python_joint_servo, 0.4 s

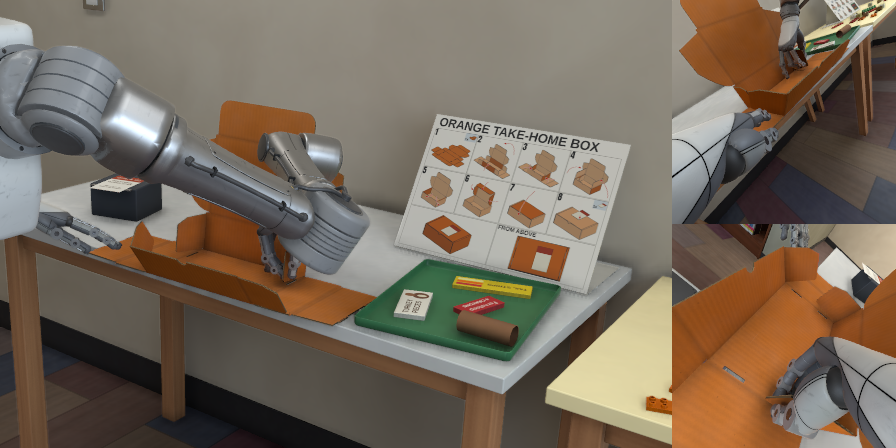R joints 47 36 -47 93 72 -80 -40, 636 -145 788, 4 -25 -97, -2 97 -25, 0, tips 17 42 133, 24 56 131, 6 57 130, -13 121 130. L joints -7 51 -29 140 34 -57 25, 403 211 778, -4 -22 -97, -86 51 -8, 40, tips 30 -105 101, 29 -155 105, 4 -166 110, -19 -157 105. Torso joints 694. Base. Camera -625 -1091 1394, 79 53 -31, 57 -82 4
right.servo_j([0.827, 0.634, -0.820, 1.620, 1.253, -1.393, -0.697])
right.gripper.move(0.000)
right.move_thumb(0.017, 0.042, 0.133)
right.move_index(0.024, 0.056, 0.131)
right.move_middle(0.006, 0.057, 0.130)
right.move_ring(-0.013, 0.121, 0.130)
left.servo_j([-0.124, 0.887, -0.503, 2.439, 0.593, -0.996, 0.444])
left.gripper.move(0.040)
left.move_thumb(0.030, -0.105, 0.101)
left.move_index(0.029, -0.155, 0.105)
left.move_middle(0.004, -0.166, 0.110)
left.move_ring(-0.019, -0.157, 0.105)
torso.move(0.694)
base.move(0.000, 0.000, 0.000)

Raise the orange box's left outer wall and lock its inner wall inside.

right.servo_j([0.845, 0.611, -0.859, 1.573, 1.240, -1.427, -0.685])
right.move_thumb(0.021, 0.061, 0.124)
right.move_index(0.023, 0.052, 0.129)
right.move_middle(0.006, 0.048, 0.125)
right.move_ring(-0.014, 0.121, 0.131)
left.servo_j([-0.440, 0.399, -0.503, 2.358, 0.027, -0.838, 0.609])
left.move_middle(0.005, -0.166, 0.110)
torso.move(0.693)
